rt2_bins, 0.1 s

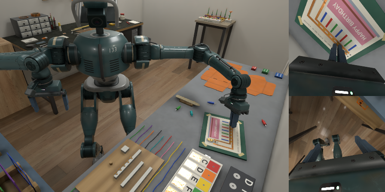R 363 -204 132, 0 0 -100, 0 -100 0, 110. L 448 602 34, 27 -1 -96, -96 -2 -27, 5. Base. Camera 1031 80 635, -81 13 -57, 14 99 3

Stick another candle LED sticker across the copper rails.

0 128 128 128 128 128 128 0 126 127 127 127 137 128 238 128 128 128
